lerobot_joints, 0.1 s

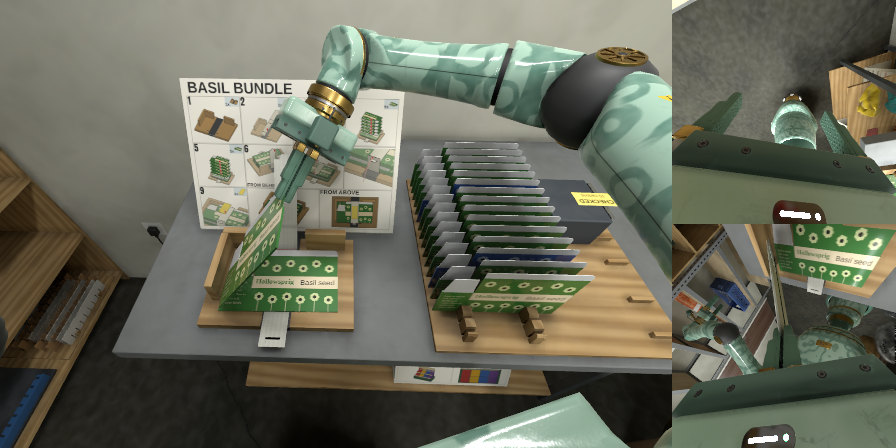R joints 95 25 -94 72 -68 96 15, 472 -33 216, -47 61 -64, -23 -79 -57, 2. L joints 67 8 78 95 60 141 70, 310 586 101, -6 -5 -100, 67 -74 0, 110. Torso joints 354. Base. Head -15 50. Camera 135 -20 536, 62 -17 -77, -26 -97 0
{"right_j1.pos": 94.8, "right_j2.pos": 25.5, "right_j3.pos": -94.2, "right_j4.pos": 72.4, "right_j5.pos": -68.2, "right_j6.pos": 95.6, "right_j7.pos": 14.7, "right_grip.pos": 2, "left_j1.pos": 66.6, "left_j2.pos": 8.3, "left_j3.pos": 78.2, "left_j4.pos": 95.4, "left_j5.pos": 60.3, "left_j6.pos": 141.1, "left_j7.pos": 69.7, "left_grip.pos": 100, "t1.pos": 353.7, "forward.pos": 0.0, "left.pos": 0.0, "turn_left.pos": 0.0, "pan.pos": -15.0, "tilt.pos": 50.0}

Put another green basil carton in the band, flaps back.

{"right_j1.pos": 94.6, "right_j2.pos": 25.3, "right_j3.pos": -94.3, "right_j4.pos": 72.2, "right_j5.pos": -68.3, "right_j6.pos": 94.9, "right_j7.pos": 14.7, "right_grip.pos": 0, "left_j1.pos": 66.6, "left_j2.pos": 8.4, "left_j3.pos": 78.2, "left_j4.pos": 95.4, "left_j5.pos": 60.2, "left_j6.pos": 141.1, "left_j7.pos": 69.7, "left_grip.pos": 100, "t1.pos": 353.8, "forward.pos": -0.1, "left.pos": 0.0, "turn_left.pos": 0.0, "pan.pos": -14.9, "tilt.pos": 50.0}
